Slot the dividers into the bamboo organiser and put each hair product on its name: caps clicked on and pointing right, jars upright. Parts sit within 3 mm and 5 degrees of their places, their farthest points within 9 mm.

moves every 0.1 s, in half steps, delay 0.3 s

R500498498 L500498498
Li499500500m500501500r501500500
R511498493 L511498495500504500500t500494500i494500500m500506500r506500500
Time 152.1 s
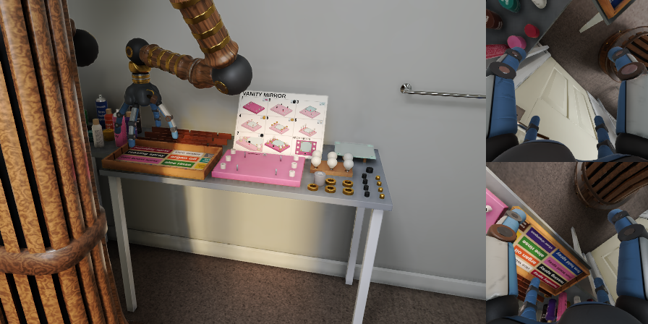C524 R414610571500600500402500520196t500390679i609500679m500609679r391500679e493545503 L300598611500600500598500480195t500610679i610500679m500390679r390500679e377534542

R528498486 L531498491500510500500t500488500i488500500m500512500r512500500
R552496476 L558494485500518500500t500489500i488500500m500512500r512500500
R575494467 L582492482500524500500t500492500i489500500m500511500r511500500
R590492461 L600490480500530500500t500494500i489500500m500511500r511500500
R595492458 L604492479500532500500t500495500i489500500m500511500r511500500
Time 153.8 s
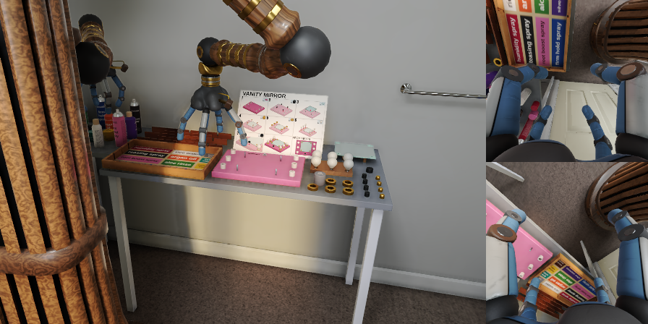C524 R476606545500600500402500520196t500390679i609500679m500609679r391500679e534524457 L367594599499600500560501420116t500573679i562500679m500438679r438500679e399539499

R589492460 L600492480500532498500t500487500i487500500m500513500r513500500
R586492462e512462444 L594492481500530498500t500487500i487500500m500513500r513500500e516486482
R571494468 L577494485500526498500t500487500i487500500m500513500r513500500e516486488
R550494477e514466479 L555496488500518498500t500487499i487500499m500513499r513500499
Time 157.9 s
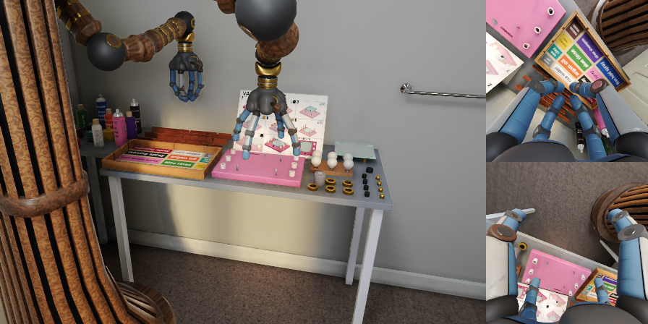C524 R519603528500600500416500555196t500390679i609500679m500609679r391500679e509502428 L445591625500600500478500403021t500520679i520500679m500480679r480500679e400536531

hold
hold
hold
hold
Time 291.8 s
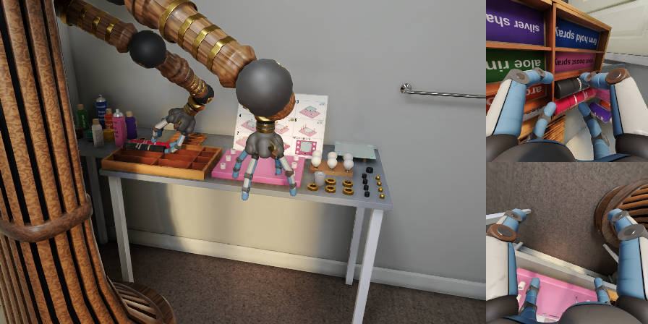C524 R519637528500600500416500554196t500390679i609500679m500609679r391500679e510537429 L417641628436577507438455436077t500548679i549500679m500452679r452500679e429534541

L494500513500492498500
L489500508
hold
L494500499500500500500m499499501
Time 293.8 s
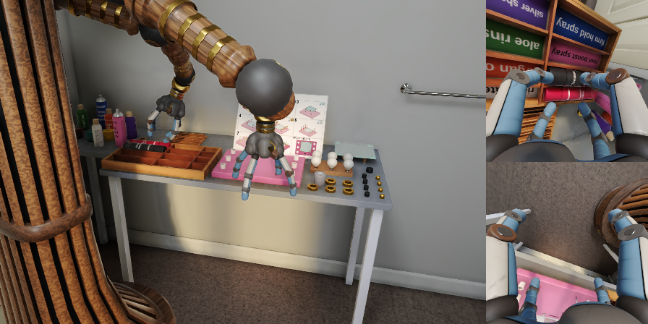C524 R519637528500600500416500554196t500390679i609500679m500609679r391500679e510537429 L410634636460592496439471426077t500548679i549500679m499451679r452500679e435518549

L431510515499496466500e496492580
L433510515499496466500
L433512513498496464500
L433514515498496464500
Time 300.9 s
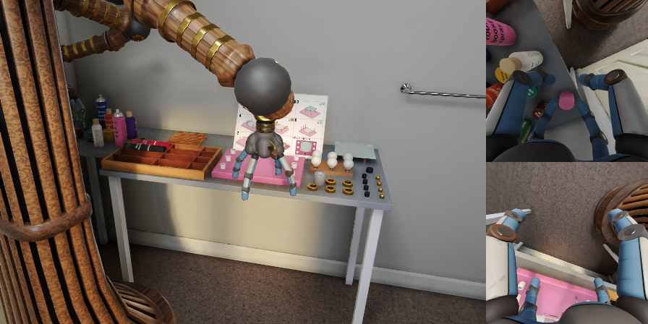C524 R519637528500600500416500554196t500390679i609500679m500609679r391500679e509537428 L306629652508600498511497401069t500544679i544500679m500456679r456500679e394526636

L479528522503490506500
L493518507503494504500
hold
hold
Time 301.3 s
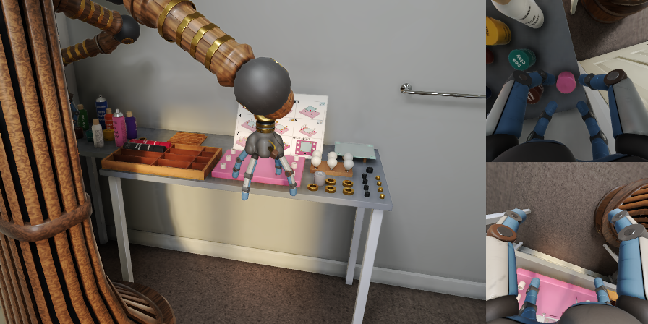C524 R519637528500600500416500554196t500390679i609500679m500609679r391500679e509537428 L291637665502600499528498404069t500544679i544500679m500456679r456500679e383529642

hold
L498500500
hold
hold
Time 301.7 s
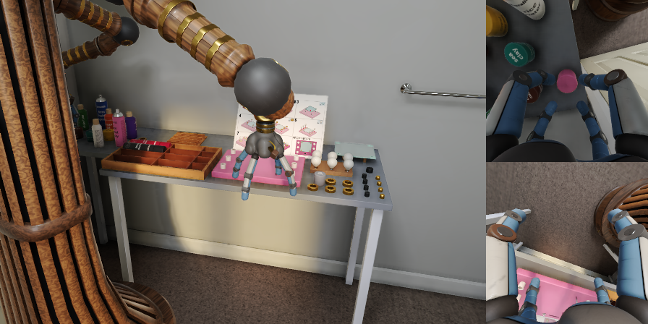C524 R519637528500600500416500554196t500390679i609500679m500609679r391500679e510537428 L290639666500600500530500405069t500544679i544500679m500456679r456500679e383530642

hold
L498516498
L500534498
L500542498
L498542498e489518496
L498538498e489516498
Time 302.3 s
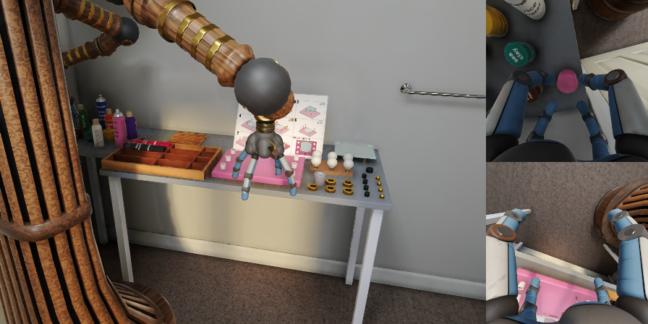C524 R519637528500600500416500554196t500390679i609500679m500609679r391500679e510537428 L290640666500600500530500405069t500544679i544500679m500456679r456500679e383531642

L498532500t500498500i498500500m500503500r503500500e491514497
L498520498t500495500i495500500m500505500r506500500
Lm500505500
Lt500495500i495500500m500505500r506500500
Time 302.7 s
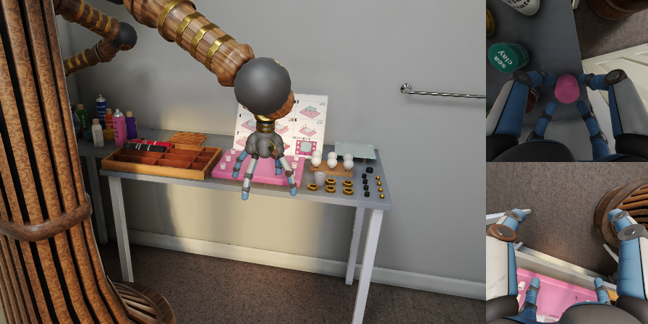C524 R519637528500600500416500554196t500390679i609500679m500609679r391500679e510537428 L290649666500600499530499405069t500544679i544500679m500456679r456500679e380535641

Lt500495500i495500500m500505500r506500500
Lt500495500i495500500m500505500r506500500
Lt500495500i495500500m500505500r506500500
Lt500495500i495500500m500506500r506500500
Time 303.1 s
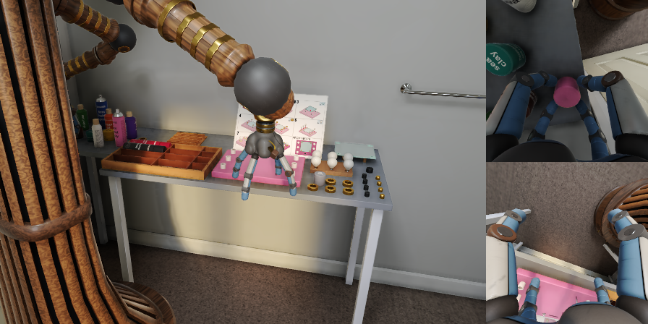C524 R519637528500600500416500554196t500390679i609500679m500609679r391500679e510537428 L290652666500600500530500405059t500539679i539500679m500461679r462500679e380537640

Lt500497499i496500498m500505498r505500498
Lt500491495i485500493m500515492r516500492
Lt500484491i476500487m500525487r525500486
Lt500482491i473500486m500527486r527500485
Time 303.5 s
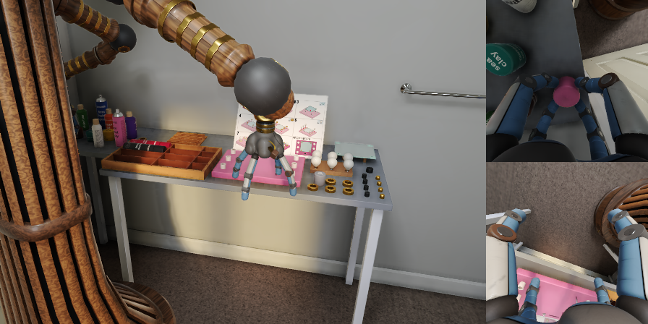C524 R519637528500600500416500554196t500390679i609500679m500609679r391500679e510537428 L290652666500600500530500405050t500534679i535500679m500465679r467500680e380537640

Lm500526487
L498496500
L498480500i475499488r525501487
L498458498
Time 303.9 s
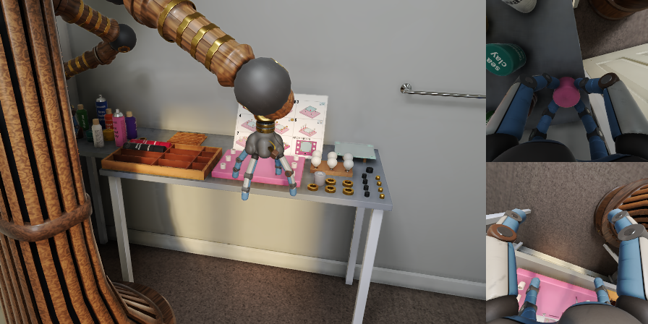C524 R519637528500600500416500554196t500390679i609500679m500609679r391500679e510537428 L290652666500600500530500405046t500533678i533500678m500467678r470500678e380537640

L498432498
L500412500e520450513
L504400499e524440512
L512396498500500498500e530438507
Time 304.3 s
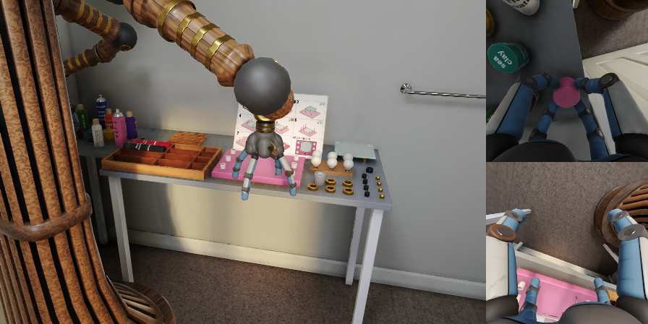C524 R519637528500600500416500554196t500390679i609500679m500609679r391500679e510537428 L290649666500600500530500405045t500532678i533500678m500468678r470500678e381535640

L528402500e542440495
L547414501e554442483
L571434501e569448465
L589456502e577452451
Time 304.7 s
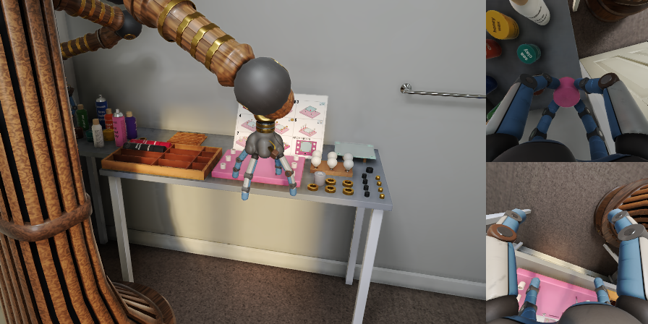C524 R519637528500600500416500554196t500390679i609500679m500609679r391500679e510537428 L292626666500600500530500405045t500532678i533500678m500468678r470500678e387523642

L600470503e580456441
L602480502e575464436
L601484500e569462435
L601484500e562462433
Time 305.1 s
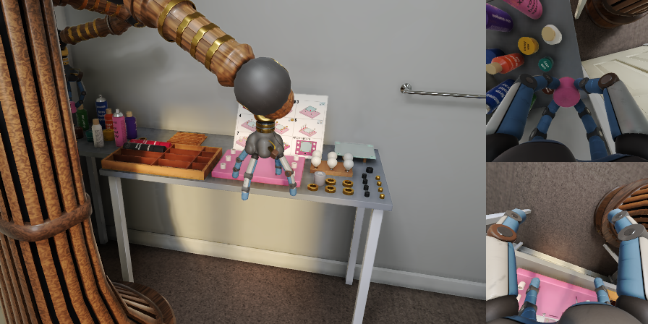C524 R519637528500600500416500554196t500390679i609500679m500609679r391500679e510537428 L307611666500600500530500405045t500532678i533500678m500468678r470500678e401511635

L602482502e558464430
L600484503e552466431
L595486501e544470434
L589490500e537474440
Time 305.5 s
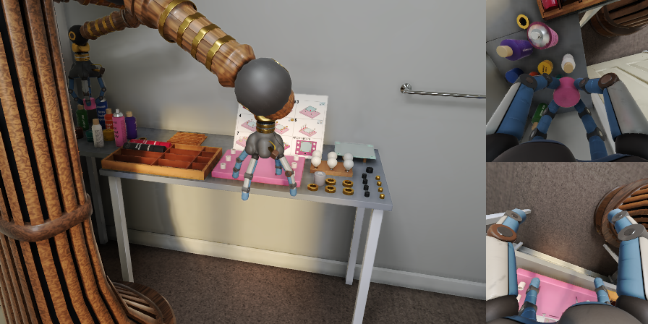C524 R519637528500600500416500554196t500390679i609500679m500609679r391500679e510537428 L330607666500600500530500405045t500532678i533500678m500468678r470500678e417503621

L565500502e525486456
L539510502e512498476
L514510500e505498491
hold
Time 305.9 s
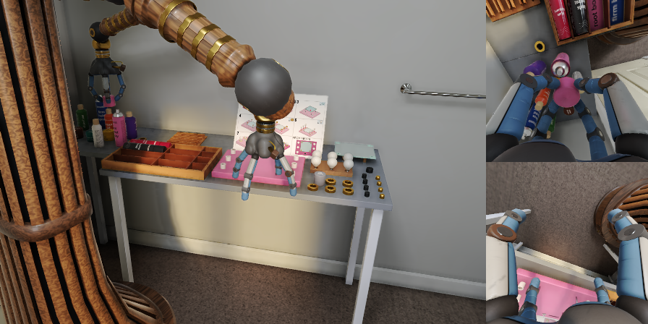C524 R519637528500600500416500554196t500390679i609500679m500609679r391500679e510537428 L352604667500600500530500405045t500532678i533500678m500468678r470500678e427496606

hold
hold
hold
hold
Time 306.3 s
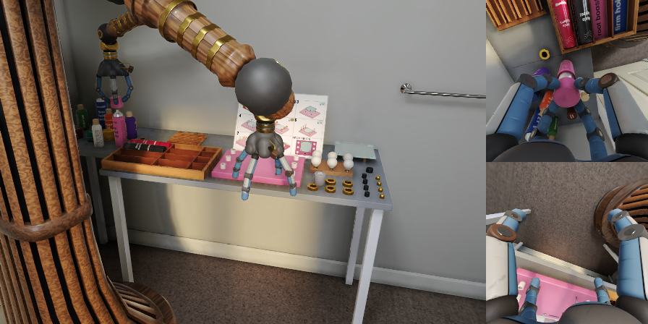C524 R519637528500600500416500554196t500390679i609500679m500609679r391500679e510537429 L358605667500600500530500405045t500532678i533500678m500468678r470500678e428495603

hold
L496500501
hold
hold
L498516500
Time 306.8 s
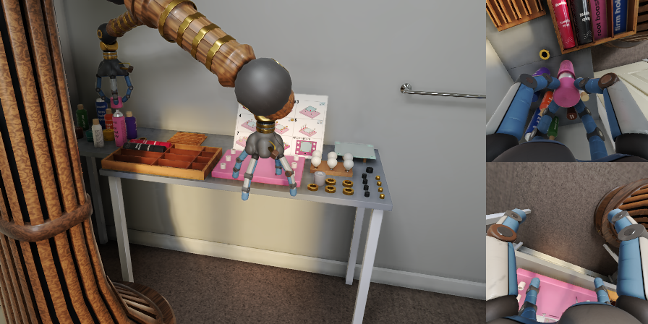C524 R519637528500600500416500555196t500390679i609500679m500609679r391500679e509537428 L358605667501600500530500405045t500532678i533500678m500468678r470500678e428495603

L498532500
L498536500
L498530500
L496524499
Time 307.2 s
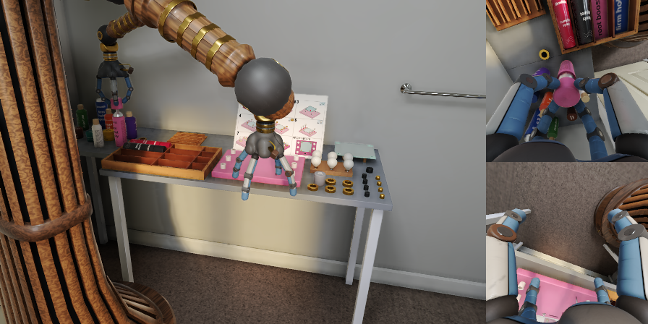C524 R519637528500600500416500554196t500390679i609500679m500609679r391500679e509537428 L358608667500600500530500405045t500533678i533500678m500468678r470500678e428496603

L498520498
L498518498
L496520501
L498524498e497508505
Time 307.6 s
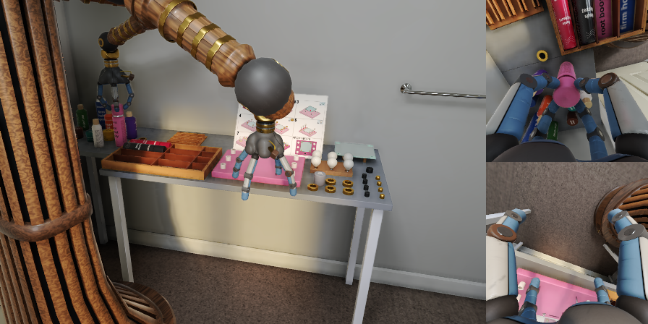C524 R519637528500600500416500554196t500390679i609500679m500609679r391500679e509537428 L358615667501600500530500405046t500533678i533500678m500468678r469500678e427501604

L498530498
L498532498
hold
hold
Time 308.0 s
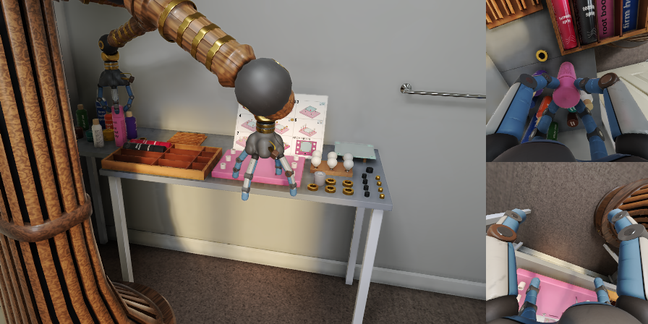C524 R519637528500600500416500554196t500390679i609500679m500609679r391500679e509537429 L358616667500600500530500405046t500532678i533500678m500467678r469500678e427503604

hold
Le503538481
Le504558471
Le501568467
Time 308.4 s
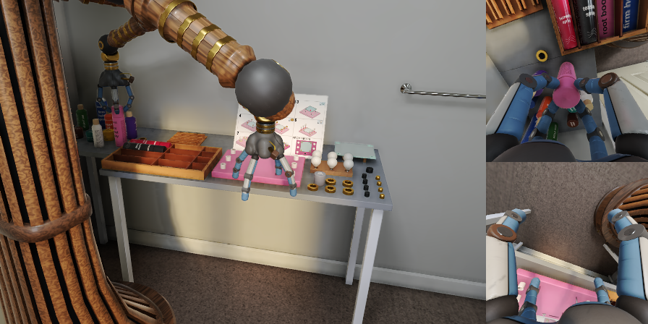C524 R519638528500600500416500554196t500390679i609500679m500609679r391500679e510537429 L358617667501600500530500405045t500532677i533500677m500467677r469500677e426503605

Le501566465
Le499564466
L498530498500500500500e495566466
Le493564467
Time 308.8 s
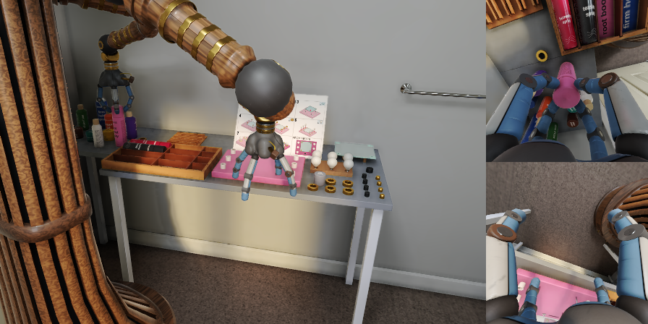C524 R519638528500600500416500554196t500390679i609500679m500609679r391500679e510537429 L358617667501600500530500405046t500533677i533500677m500467677r469500677e427510601

L498518498
L498500498
L498482498500502500500
L500464498500506502500i474500487r526500486
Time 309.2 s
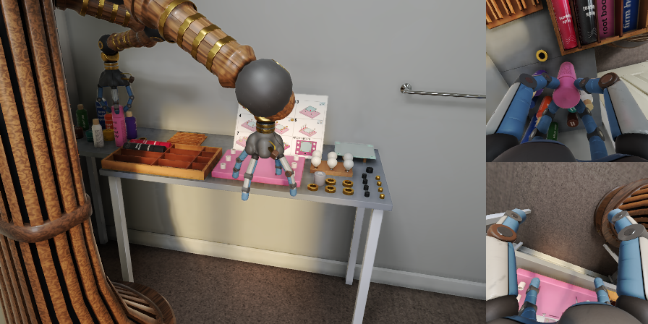C524 R519637528500600500416500554196t500390679i609500679m500609679r391500679e510537429 L358616667500600500530500405046t500532677i533500677m500467677r469500677e426521595

L501442494501514508500
L504430489502522514500
L510430484502528516500
L517440479501532518500
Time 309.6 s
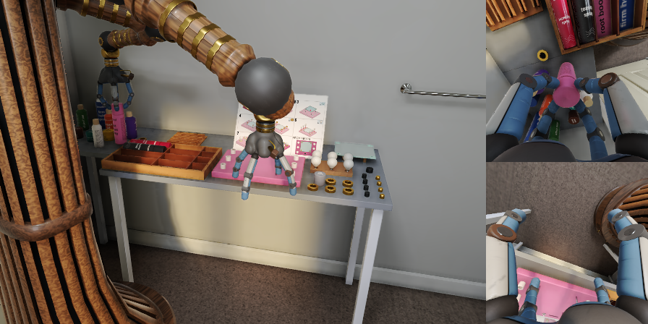C524 R519637529500600500416500554196t500390679i609500679m500609679r391500679e510537429 L358613668500600500528500404046t500533678i534500678m500467678r469500678e427521593

L524454472499532518500
L533466462499532518500
L539478451499532518500e512510397
L548488442497532519500e507510388
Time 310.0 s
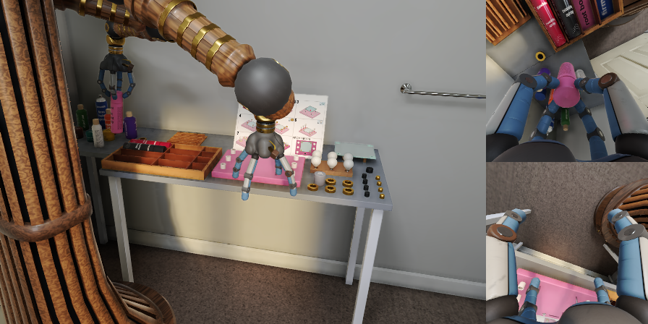C524 R519637528500600500416500555196t500390679i609500679m500609679r391500679e509537428 L361597663487599503504504400046t500533678i534500678m500467678r469500678e432519581

L553494435495530519500e498516383
L555498435493530519500e492514384
L555500437493530519500e487510391
L555500437493530519500e481508394
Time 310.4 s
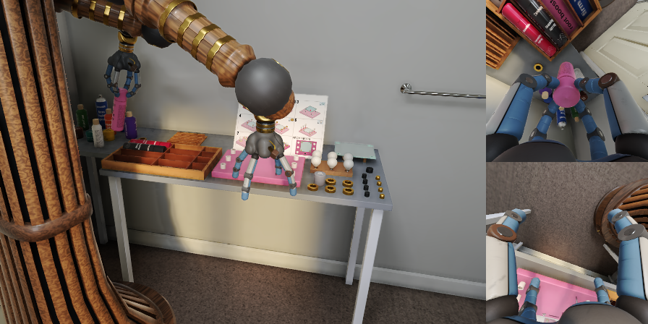C524 R519637528500600500416500554196t500390679i609500679m500609679r391500679e510537428 L371593652474596506479501402046t500533678i534500678m500467678r469500678e434522558

L555500435491530520500e477508402
L555500435489528520500e474506411
L553504437489528520500e474506423
L548510442487528522500e474508435
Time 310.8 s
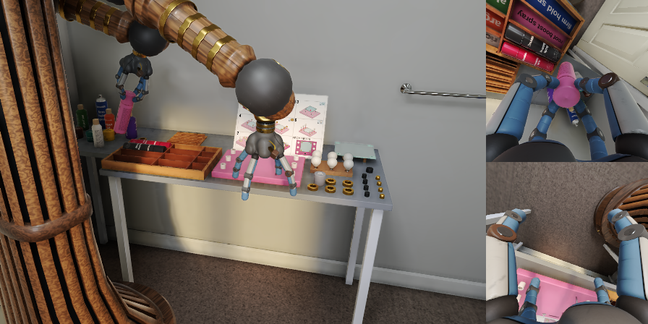C524 R519637528500600500416500554196t500390679i609500679m500609679r391500679e510537429 L383593638462592510457492410046t500533678i534500678m500467678r469500678e431525533

L539522451487528522500e474516453
L533534462487526520500e477520467
L522548472485524521500e481528483
L513556482485524519500e483532497
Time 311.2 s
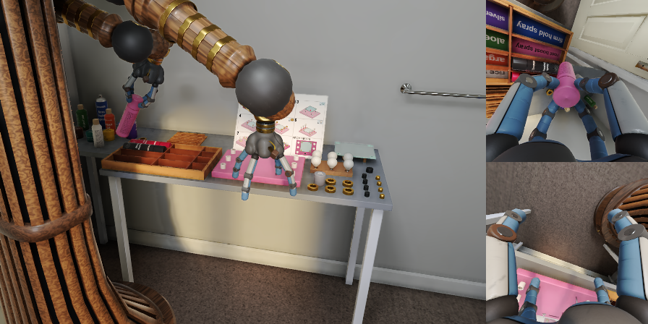C524 R519637528500600500416500554196t500390679i609500679m500609679r391500679e510537429 L393594626451587511443478421046t500533678i534500678m500467678r469500678e425526515

L507552491488520516500e486530502
L502540498492514511500
L498524498495508507500
hold
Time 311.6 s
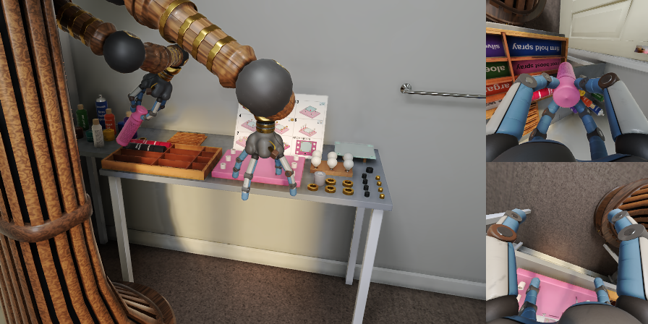C524 R519637528500600500416500554196t500390679i609500679m500609679r391500679e510537429 L399606620440579513433459438046t500533678i534500678m500467678r469500678e420532510

hold
hold
hold
hold
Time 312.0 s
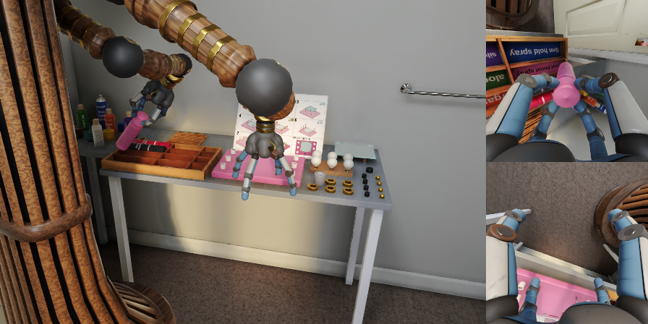C524 R519637528500600500416500554196t500390679i609500679m500609679r391500679e510537429 L399611619437577514432455443046t500533678i534500678m500467678r469500678e419536510

hold
L496510501
L494522501
L494528501
L496528501
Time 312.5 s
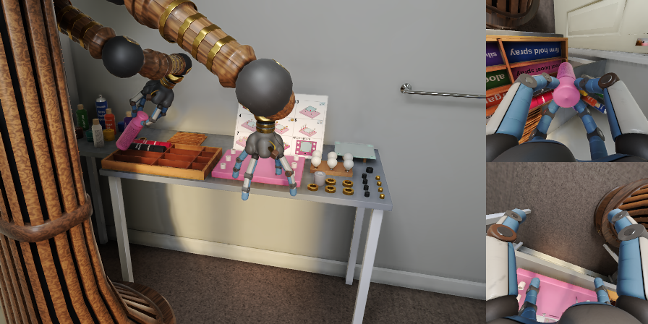C524 R519637528500600500416500554196t500390679i609500679m500609679r391500679e510537429 L399611620438577514431455443046t500533678i534500678m500467678r469500678e419536510

L498526498
L498522498t500486494i480500491m500520491r520500490
L498512498500500500500t500495498i493500497m500507497r507500497
Lt500501500i501500500m500499500r499500500
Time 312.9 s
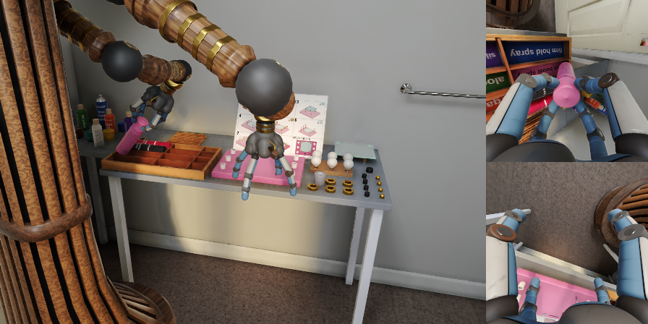C524 R519637528500600500416500554196t500390679i609500679m500609679r391500679e510537429 L398617620437577514432455443046t500533678i534500678m500467678r469500678e418539512

Lt500501500i501500500m500499500r499500500
L496500501t500502500i501500500m500499500r499500500
Li502500500m500498500r498500500
Lt500503500i503500500m500497500r497500500
hold
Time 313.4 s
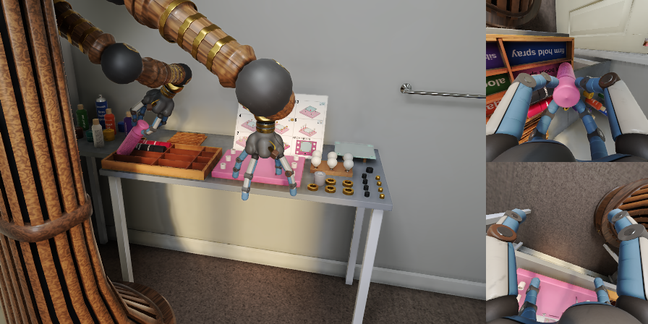C524 R519637528500600500416500554196t500390679i609500679m500609679r391500679e510537429 L398620620438577514432455443050t500535678i536500678m500466678r467500678e417540512

Lt500501500
Li501500499
L500500498
L508510497
L519522493i499500500
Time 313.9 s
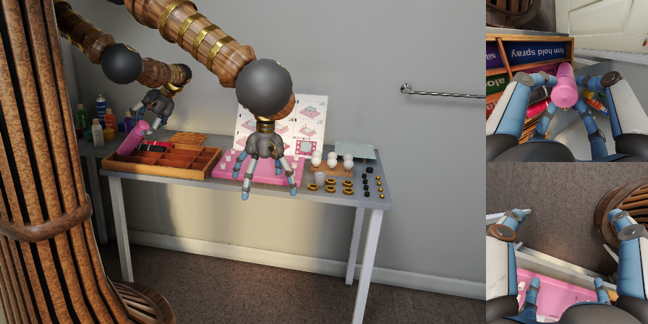C524 R519637528500600500416500554196t500390679i609500679m500609679r391500679e510537429 L398620620437577514432455443056t500538679i539500679m500462678r464500679e417541512

L525530492
L527534492e502504512
L527538492i498501500e502506512
L525540490e500510512
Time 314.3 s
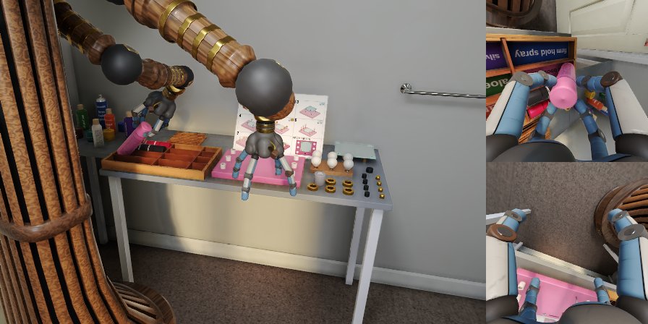C524 R519637528500600500416500554196t500390679i609500679m500609679r391500679e510537429 L401623619437577514432455443056t500538679i540500678m500462678r464500679e417542513

L521540493m500501499
L519540495i498501500
L515538496
L512532496i497500500
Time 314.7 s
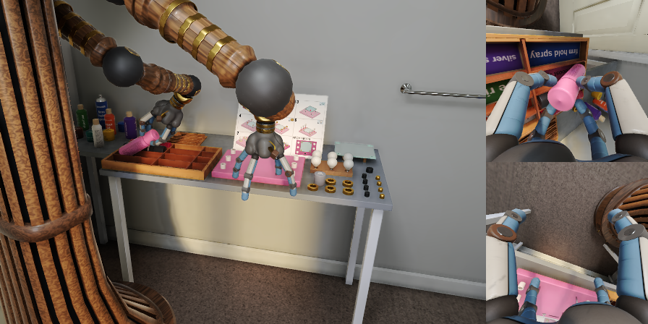C524 R519637528500600500416500554196t500390679i609500679m500609679r391500679e510537429 L408631617437576514432454443057t500538679i540500678m500462678r464500679e417544515

L506518497i497500499
Lm500502500
hold
Li499500500m500499501
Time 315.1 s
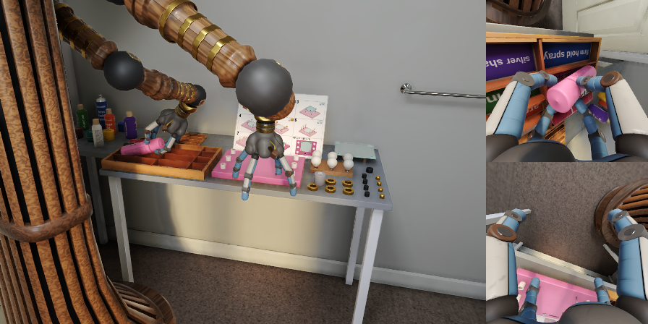C524 R519637528500600500416500554196t500390679i609500679m500609679r391500679e510537429 L411639616437576514432454443057t500538679i540500679m500462678r464500679e416547518

Lt500495498i492500497m500506498r508500497
Lt500490496i485500494m500514495r515500494
Lt500488495i480500492m500518492r519500492
L496498501t500490496m500516494r517500493
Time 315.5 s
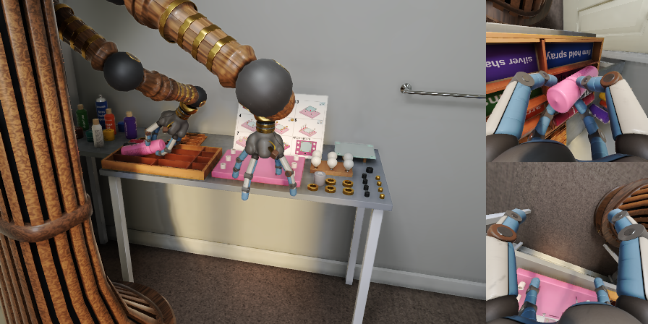C524 R519637528500600500416500554196t500390679i609500679m500609679r391500679e510537429 L412640616437577514432455443054t500536678i539500679m500462678r465500678e416547518

L486498502t500491496i483499493m500514494r516500493
L476500504t500492497i485499494m500513495r515500494
L470500505t500493497m500512495r514500494
L469500507i486499495r513500495e500500498
L469500507m500511496
L472498504t500495498i489500496m500509497r510500496
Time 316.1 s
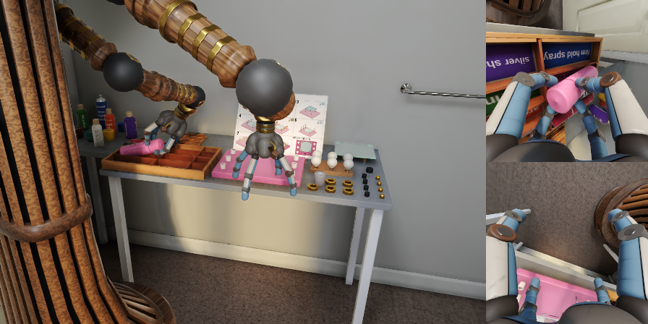C524 R519637528500600500416500554196t500390679i609500679m500609679r391500679e510537429 L410640617437576514432454443052t500535677i538500678m500463678r466500678e415548518

L482500503t500498500i496500499m500503499r503500499
Lt500501500i501500500m500499500r499500500
Lt500502500
Lt500503500i501501500m500499500r498501500
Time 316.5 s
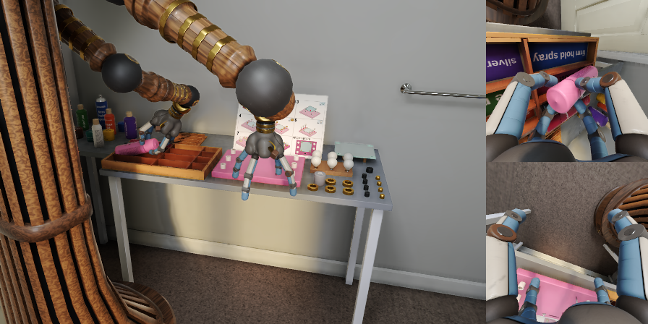C524 R519637528500600500416500554196t500390679i609500679m500609679r391500679e510537429 L404640618437577514432454443052t500534677i538500678m500463678r466499678e414548517

Lt500503500i501501499m500499499r497501500
Lt500506500i505501499m500495499r492501500
Lt500512501i512501500m500488500r487500501
Lt500512501i514501500m500487501r487500501
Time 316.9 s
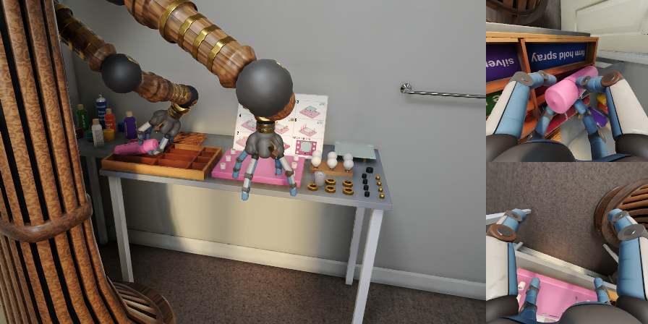C524 R519637528500600500416500554196t500390679i609500679m500609679r391500679e510537429 L404640618437577514432455443057t500537677i541500679m500460678r464499678e414548517

Lt500509501i511500500m500489501
Li503500500m500496500r495500500
Li498500500m499500500
Li496500500m500501500
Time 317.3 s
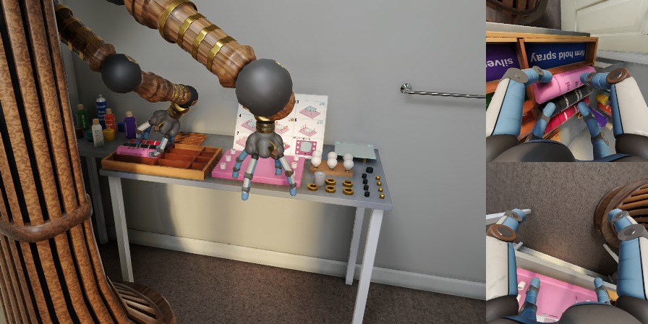C524 R519637528500600500416500554196t500390679i609500679m500609679r391500679e510537429 L404640618437577514432455443082t500549678i554501679m500448679r451500679e414548517

L494498501
L492496501
L492496499m500501500
L492496499
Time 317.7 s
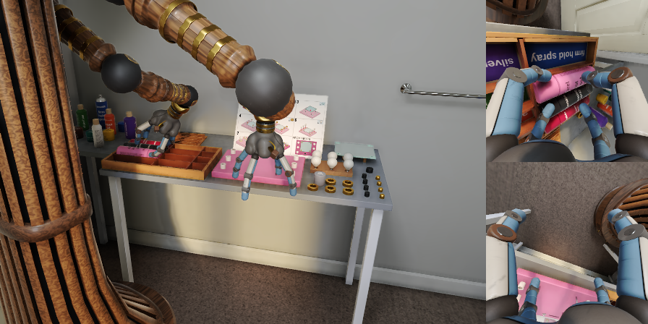C524 R519637528500600500416500554196t500390679i609500679m500609679r391500679e510537429 L404640618437577514432455443086t500552679i554500679m500447679r448500679e414548517

L492496501
L492496501
L492496501
L494496499
